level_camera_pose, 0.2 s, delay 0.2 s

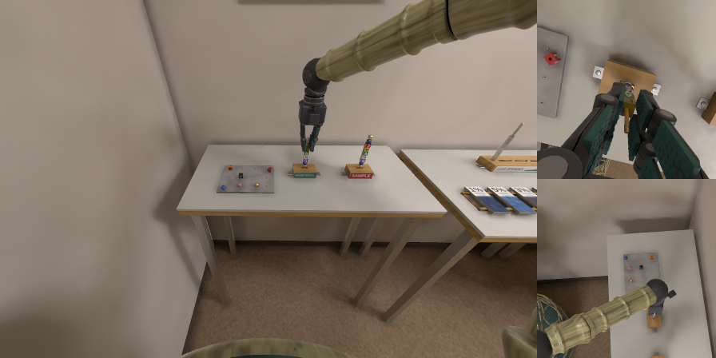R 143 360 660, 0 100 0, 100 0 -1, 15. Camera 497, 0 62 78, 100 0 0
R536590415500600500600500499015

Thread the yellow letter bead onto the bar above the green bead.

R536590415500600500600500499030
